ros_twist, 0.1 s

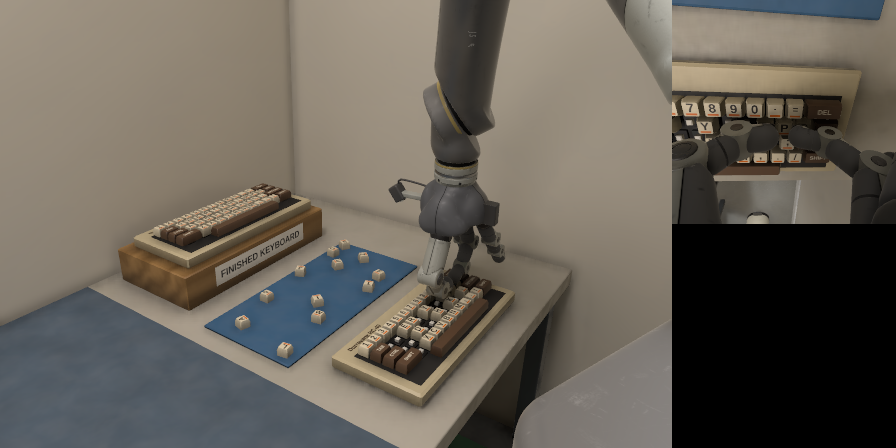R 538 -181 42, 2 -6 -100, 33 -94 6, 8, tips 0 -17 157, 30 117 163, 0 14 160, -30 116 164. Camera -16 405 497, 76 -51 -41, -56 -83 0

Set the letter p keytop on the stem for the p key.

twist: {linear: {x: 0.001, y: -0.002, z: 0.017}, angular: {x: 0.00, y: 0.00, z: 0.00}}
gripper: {position: 0.011}
thumb: {thumb_x: 0.000, thumb_y: 0.000, thumb_z: 0.000}
index: {index_x: 0.000, index_y: 0.000, index_z: 0.000}
middle: {middle_x: 0.000, middle_y: 0.000, middle_z: 0.000}
ring: {ring_x: 0.000, ring_y: 0.000, ring_z: 0.000}
